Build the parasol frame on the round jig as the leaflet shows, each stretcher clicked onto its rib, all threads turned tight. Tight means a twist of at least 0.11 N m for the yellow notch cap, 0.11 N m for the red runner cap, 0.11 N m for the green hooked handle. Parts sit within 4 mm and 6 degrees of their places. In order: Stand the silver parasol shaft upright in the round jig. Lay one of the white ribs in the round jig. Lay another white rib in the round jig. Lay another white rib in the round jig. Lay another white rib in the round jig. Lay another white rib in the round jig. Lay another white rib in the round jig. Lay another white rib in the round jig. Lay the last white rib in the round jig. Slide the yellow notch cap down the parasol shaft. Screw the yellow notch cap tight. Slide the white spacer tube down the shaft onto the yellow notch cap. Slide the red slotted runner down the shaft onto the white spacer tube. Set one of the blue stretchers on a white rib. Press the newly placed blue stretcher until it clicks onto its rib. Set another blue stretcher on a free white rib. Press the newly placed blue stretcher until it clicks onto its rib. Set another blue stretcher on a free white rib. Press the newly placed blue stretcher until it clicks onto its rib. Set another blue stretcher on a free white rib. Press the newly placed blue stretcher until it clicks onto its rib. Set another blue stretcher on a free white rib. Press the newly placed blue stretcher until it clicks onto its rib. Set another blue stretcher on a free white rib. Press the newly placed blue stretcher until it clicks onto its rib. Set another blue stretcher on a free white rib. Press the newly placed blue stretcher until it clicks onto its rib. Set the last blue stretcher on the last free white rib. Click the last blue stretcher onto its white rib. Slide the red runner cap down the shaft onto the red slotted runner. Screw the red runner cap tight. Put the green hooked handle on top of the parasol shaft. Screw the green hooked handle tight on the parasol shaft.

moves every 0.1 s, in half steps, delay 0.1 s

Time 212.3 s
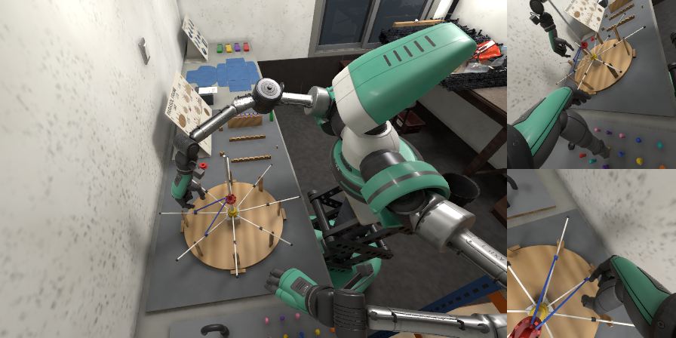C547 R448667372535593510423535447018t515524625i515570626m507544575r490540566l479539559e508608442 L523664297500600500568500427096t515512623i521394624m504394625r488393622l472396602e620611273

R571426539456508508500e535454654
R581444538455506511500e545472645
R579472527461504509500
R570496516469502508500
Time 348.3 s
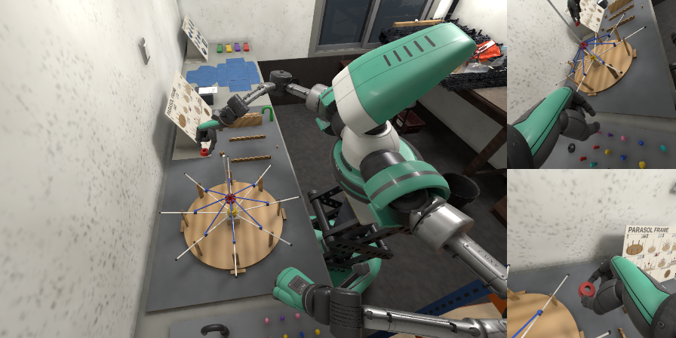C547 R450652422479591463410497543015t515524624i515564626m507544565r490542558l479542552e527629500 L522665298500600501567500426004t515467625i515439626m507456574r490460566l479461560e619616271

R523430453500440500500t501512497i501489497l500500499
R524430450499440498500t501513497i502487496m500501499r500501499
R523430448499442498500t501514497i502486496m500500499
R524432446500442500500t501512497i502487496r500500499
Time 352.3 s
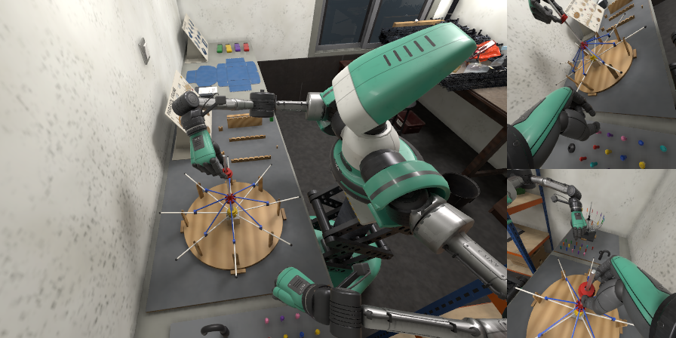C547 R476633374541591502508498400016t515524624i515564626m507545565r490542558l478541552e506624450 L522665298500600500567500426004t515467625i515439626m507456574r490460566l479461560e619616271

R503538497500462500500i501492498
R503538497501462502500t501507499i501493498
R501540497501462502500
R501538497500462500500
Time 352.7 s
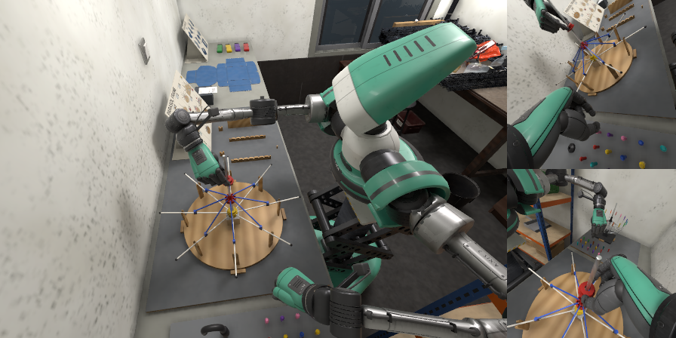C547 R476642373539591513536498407016t515524624i515564626m507545565r490542558l479541553e506625440 L522665298500600500567500426004t515467625i515439626m507456574r490460566l479461560e619616271

R503538497500464500500e516482440
R503536497501474502500e512488459
R502534499501484502500i501492498e508498476
R500534500i501493499e502506493
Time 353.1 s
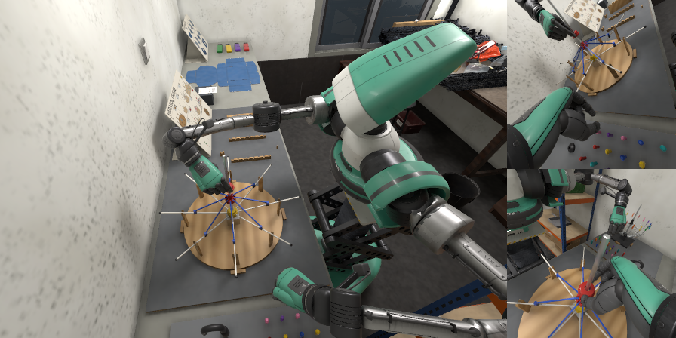C547 R476650373535591522556499417016t516524624i515564626m507545565r490542558l479541553e509622428 L522665298500600501567500426004t515467625i515439626m507456574r490460566l479461560e619616271

R500532500e498508505
R500526500i501493498e497508510
R500516500t500507499e498504507
hold
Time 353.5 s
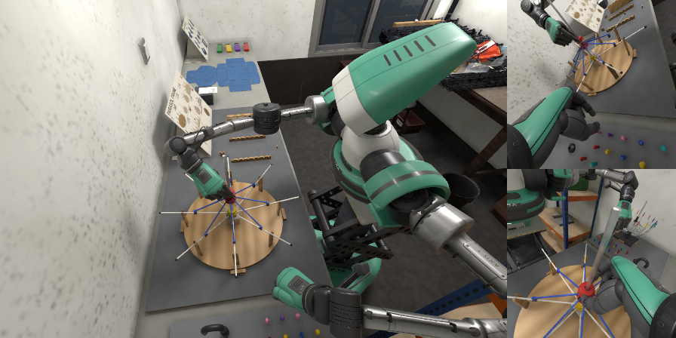C547 R476656373534591522557499418016t516524624i515564626m507545565r490542558l479541553e509624428 L522665298500600500567500426004t515467625i515439626m507456574r490460566l479461560e619616271

hold
hold
hold
R503502501
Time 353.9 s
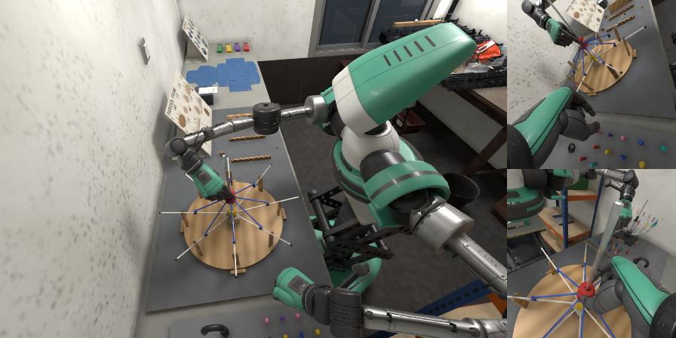C547 R476657373534591522557499418016t515524624i515564626m507545565r490542558l479541553e509624428 L522665298500600501567500426004t515467625i515439626m507456574r490460566l479461560e619616271

R503506501
R501510502499498503500
R502510499e497496510
R502510499
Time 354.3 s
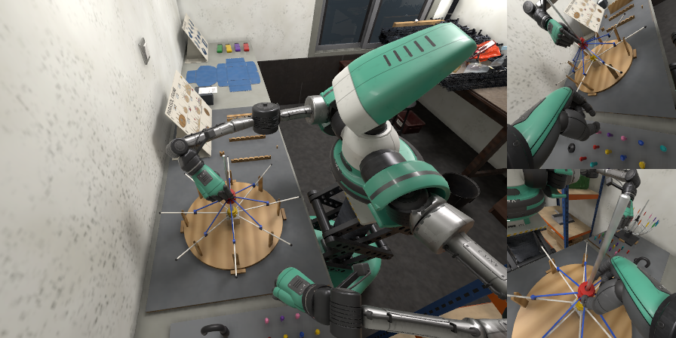C547 R476658373533592522558499418016t515524624i515564626m507545565r490542558l479541553e508625429 L522665298500600501567500426004t515467625i515439626m507456574r490460566l479461560e619616271

R500508500
R500508500
R500506500500504500500
R499502503500522500500
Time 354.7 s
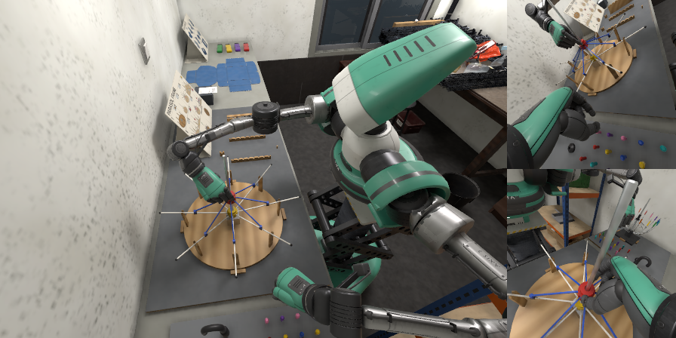C547 R476660373533592522558499418016t515524624i515564626m507545565r490542558l479541553e508625430 L522665298500600501567500426004t515467625i515439626m507456574r490460566l479461560e619616271

R498502505500542500500t500508498
R497502508500568500500t500510498i501491498m500500499r500501499l500501499
R495502510500588500500t500512497i501489497r500501498
R496502512500598500500t501513497i502488497m500500498l500501499
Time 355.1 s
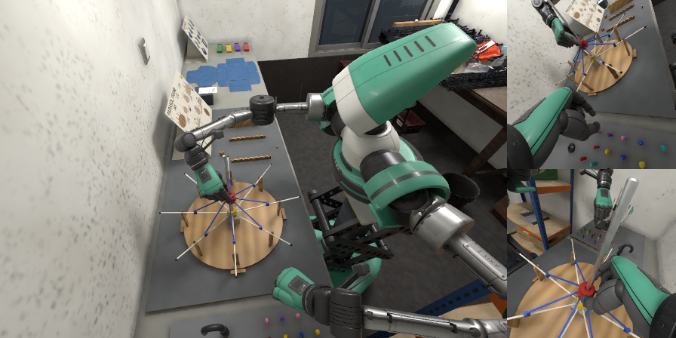C547 R476660373539592509524500403015t515524624i515564626m507545565r490542558l478541552e506627446 L522665298500600501567501426004t515467625i515439626m507456574r490460566l479461560e619616271

R499502513500602500500t501514497i502486496l500500499
R502502512498600501500t501515497i502485496e533478620
R504502511497596499500e537462597
R505502509497590499500
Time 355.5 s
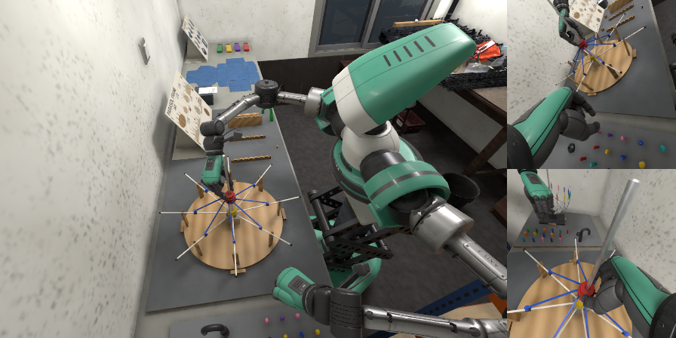C547 R475660374535592481454499411014t515525624i515565626m507545563r490543556l478541551e510627475 L522665298500600501567501426004t515467625i515439626m507456574r490460566l479461560e619617271

R505502509500584500500
R507502506500580500500e517452521
R508502505502580499500e508450499
R508502503501580497500e497464482
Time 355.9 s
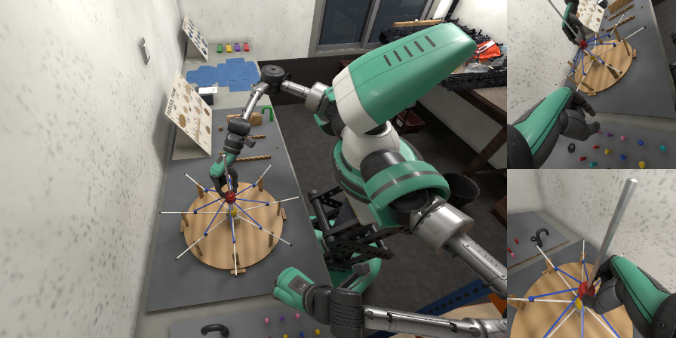C547 R476660375518591463411499454014t515526624i515565626m507545563r490543556l478541551e516617485 L522665298500600501567500426004t515467625i515439626m507456574r490460566l479461560e619617271

R508502503500584500500
R509504501500594500500e476470432
R508502499502600499500e471464408
R510502498502602499500e470476383
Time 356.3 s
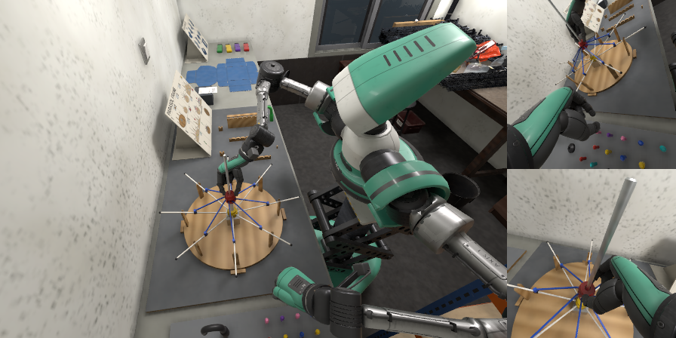C547 R477660375492591459401499517014t515526624i515565626m507545563r490543556l478541551e514610478 L522665298500600500567500426004t515467625i515439626m507456574r490460566l479461560e619617271

R509502496502592499500e476488387
R507502497502574499500e485496405
R506502498504548499500t501507498i501492498e493498436
Rt500501500i500501500
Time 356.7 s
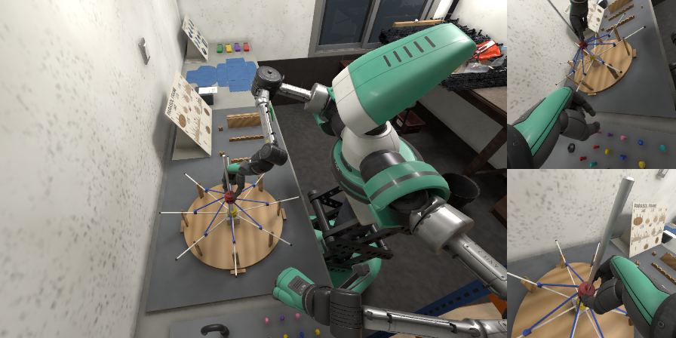C547 R477660375470591470428499570014t515525624i515564626m507545563r490543556l478541551e509607457 L522665298500600501567500426004t515467625i515439626m507456574r490460566l479461560e619617271

Rt500499500
Rt500499500i500502500
Rt500498500i500502500
Rt500497500i500503500
Rt500496500i500506500m500499504r500499502l500499501
